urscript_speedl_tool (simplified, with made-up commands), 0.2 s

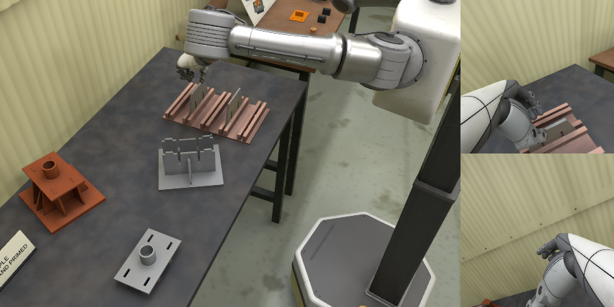R 29 534 1391, -61 46 -64, -75 -10 65, 104, tips 9 -10 133, 25 112 135, 7 113 135, -11 113 131. L -118 890 1251, 12 96 26, 91 0 -41, 25, tips 15 -30 134, 25 -71 136, 6 -71 135, -11 -43 71. Camera 1037, 0 71 71, 100 0 0

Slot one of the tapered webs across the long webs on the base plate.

right: speedl(in_tool([-0.002, 0.002, -0.001, 0.00, 0.00, 0.00]), a=5)
right: rq_move(0)
right: set_thumb([0.000, 0.000, 0.000])
right: set_index([0.000, 0.000, 0.000])
right: set_middle([0.000, 0.000, 0.000])
right: set_ring([0.000, 0.000, 0.000])
left: speedl(in_tool([0.006, -0.002, 0.028, -0.01, 0.01, 0.02]), a=5)
left: rq_move(195)
left: set_thumb([0.000, 0.000, 0.000])
left: set_index([0.000, 0.000, 0.000])
left: set_middle([0.000, 0.000, 0.000])
left: set_ring([0.000, 0.000, 0.000])
